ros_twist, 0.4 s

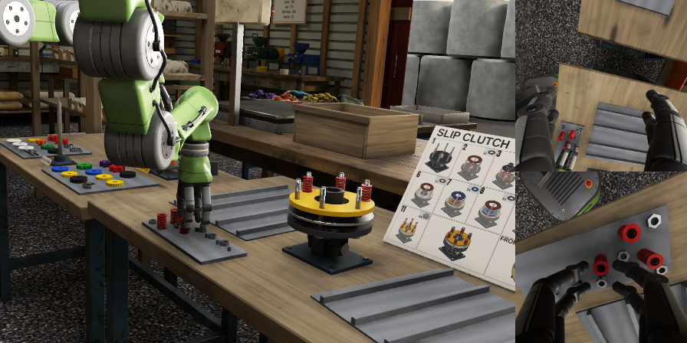R 477 -39 856, 0 0 -100, 62 78 0, 33, tips 18 -25 146, 18 25 147, -18 25 146, -18 -25 147. L 659 279 1034, 0 0 -100, 99 -13 0, 126, tips 19 74 147, 18 -74 147, -18 -74 146, -18 74 147. Base. Camera -482 -799 1250, 83 52 -22, 54 -84 6

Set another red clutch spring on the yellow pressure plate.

right_twist: {linear: {x: 0.001, y: 0.000, z: 0.001}, angular: {x: 0.00, y: 0.00, z: 0.00}}
right_gripper: {position: 0.024}
right_thumb: {thumb_x: 0.000, thumb_y: 0.010, thumb_z: 0.000}
right_index: {index_x: 0.000, index_y: -0.013, index_z: 0.000}
right_middle: {middle_x: 0.000, middle_y: -0.010, middle_z: 0.000}
right_ring: {ring_x: 0.000, ring_y: 0.013, ring_z: 0.001}
left_twist: {linear: {x: 0.000, y: 0.000, z: 0.000}, angular: {x: 0.00, y: 0.00, z: 0.00}}
left_gripper: {position: 0.126}
left_thumb: {thumb_x: 0.000, thumb_y: 0.000, thumb_z: 0.000}
left_index: {index_x: 0.000, index_y: 0.000, index_z: 0.000}
left_middle: {middle_x: 0.000, middle_y: 0.000, middle_z: 0.000}
left_ring: {ring_x: 0.000, ring_y: 0.000, ring_z: 0.000}
cmd_vel: {linear: {x: 0.000, y: 0.000}, angular: {z: 0.000}}
